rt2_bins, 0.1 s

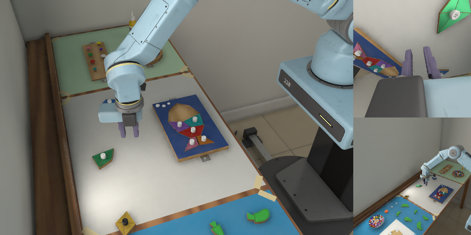R 670 -11 64, -1 1 -100, 95 -31 -1, 22. Base. Camera 774 637 690, -24 -71 -67, -94 33 -1

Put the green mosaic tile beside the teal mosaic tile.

0 143 130 128 129 128 134 177 128 128 128
